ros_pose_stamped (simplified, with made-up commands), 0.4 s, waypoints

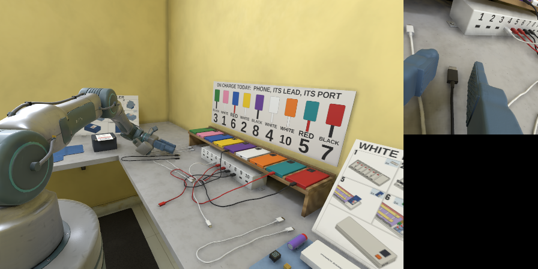R 363 644 39, 89 -31 -34, -29 -95 10, 40. Base. Camera 303 -360 426, 21 94 -28, 98 -20 4
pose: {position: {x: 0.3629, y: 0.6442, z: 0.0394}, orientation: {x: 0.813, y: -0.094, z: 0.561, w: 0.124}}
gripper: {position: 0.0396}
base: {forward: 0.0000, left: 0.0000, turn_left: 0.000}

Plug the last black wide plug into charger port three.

pose: {position: {x: 0.3828, y: 0.6461, z: 0.0194}, orientation: {x: 0.812, y: -0.097, z: 0.561, w: 0.125}}
gripper: {position: 0.0200}
base: {forward: 0.0008, left: 0.0004, turn_left: 0.000}
